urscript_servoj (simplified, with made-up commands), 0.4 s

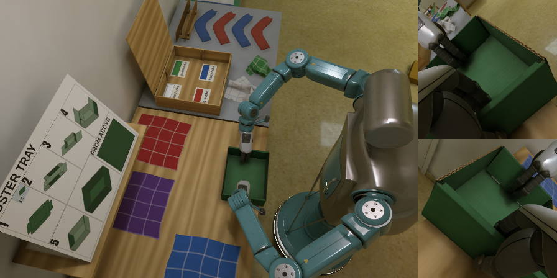R joints 92 30 -106 88 -71 46 130, 484 -68 21, 1 -8 -100, -11 99 -8, 4, tips 16 44 123, 21 63 124, 4 63 124. L joints 78 49 -88 103 94 -50 -38, 454 144 25, -1 4 -100, -10 99 4, 27, tips 15 -25 124, 21 -66 124, 4 -68 124. Torso joints 250. Base. Camera 467 628 1256, 13 -50 -85, -97 -26 0
right: servoj([1.6044, 0.5187, -1.8458, 1.5329, -1.2400, 0.8004, 2.2700])
right: rq_move(245)
right: set_thumb([0.016, 0.044, 0.123])
right: set_index([0.021, 0.063, 0.124])
right: set_middle([0.004, 0.063, 0.124])
left: servoj([1.3574, 0.8604, -1.5367, 1.8040, 1.6329, -0.8701, -0.6669])
left: rq_move(182)
left: set_thumb([0.015, -0.025, 0.124])
left: set_index([0.021, -0.066, 0.124])
left: set_middle([0.004, -0.068, 0.124])
set_torso([0.250])
set_base([0.000, 0.000, 0.0000])

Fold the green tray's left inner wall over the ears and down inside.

right: servoj([1.5970, 0.5157, -1.8490, 1.5233, -1.2414, 0.7991, 2.2641])
right: rq_move(255)
right: set_thumb([0.017, 0.064, 0.114])
right: set_index([0.021, 0.048, 0.119])
right: set_middle([0.004, 0.058, 0.122])
left: servoj([1.3526, 0.8568, -1.5361, 1.7973, 1.6375, -0.8679, -0.6759])
left: rq_move(175)
left: set_thumb([0.015, -0.024, 0.125])
left: set_middle([0.004, -0.070, 0.125])
set_base([0.000, 0.000, 0.0001])
